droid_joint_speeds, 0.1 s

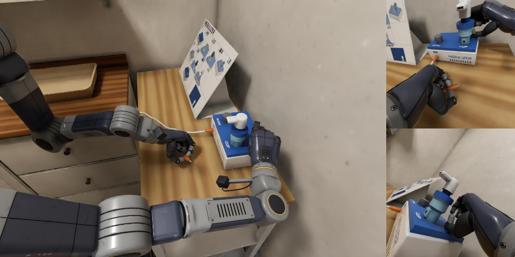R joints 2 50 11 21 94 -70 -109, 685 -33 97, 39 75 -53, 30 44 85, 0, tips 20 41 99, 18 62 107, 6 43 74, -10 40 66, -22 39 60. L joints -28 8 -5 100 -22 -70 69, 477 11 23, 19 -37 -91, -89 -46 0, 2, tips 17 -34 106, 18 -57 108, 7 -45 62, -10 -43 56, -22 -42 51. Torso joints 594. Base. Camera 369 -379 549, 24 68 -69, 94 -34 -2

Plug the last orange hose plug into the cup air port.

[0.00, 0.00, 0.00, 0.00, 0.00, 0.00, 0.00, 0.87, 0.000, 0.000, 0.000, 0.000, 0.000, 0.000, 0.000, 0.000, 0.000, 0.000, 0.000, 0.000, 0.000, 0.000, 0.000, -0.23, 0.52, -0.06, -0.42, -0.53, -0.58, 0.93, 1.00, 0.000, 0.000, 0.000, 0.000, 0.000, 0.000, 0.000, 0.000, 0.000, 0.000, 0.000, 0.000, 0.000, 0.000, 0.000, 0.000, 0.000, 0.000, 0.00]
